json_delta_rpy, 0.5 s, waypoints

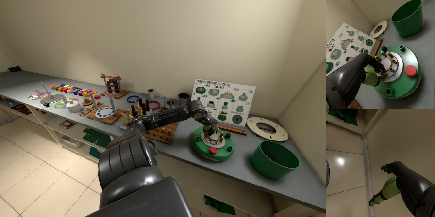R 224 -325 511, -10 -20 -97, 99 7 -12, 96, tips 15 -12 123, 21 106 124, 4 106 125, -13 107 122, -28 104 102. L 454 367 973, 4 2 -100, -100 1 -4, 7, tips 15 -36 124, 24 -56 125, 6 -60 126, -10 -43 56, -22 -41 51. Base. Head 66 35. Camera 56 82 1438, 33 75 -57, 92 -40 0

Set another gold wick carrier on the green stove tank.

{"right": {"position": {"x": -0.2, "y": 0.1, "z": 0.2}, "thumb": {"thumb_x": -0.1, "thumb_y": 0.1, "thumb_z": 0.0}, "index": {"index_x": 0.0, "index_y": -0.1, "index_z": 0.0}, "ring": {"ring_x": 0.0, "ring_y": -0.1, "ring_z": 0.0}}, "left": {"position": {"x": -4.6, "y": 4.0, "z": 30.4}, "rotation": {"roll": -0.1, "pitch": -0.1, "yaw": 1.0}, "grip": 0.36, "thumb": {"thumb_x": 0.0, "thumb_y": 14.1, "thumb_z": -0.5}, "index": {"index_x": -0.7, "index_y": -15.2, "index_z": 0.0}, "middle": {"middle_x": 0.0, "middle_y": -12.5, "middle_z": 0.0}, "ring": {"ring_x": 0.1, "ring_y": 2.6, "ring_z": 7.9}, "little": {"little_x": 0.9, "little_y": 1.7, "little_z": 6.0}}, "base": {"forward": 0.1, "left": 0.0, "turn_left": 0.0}}
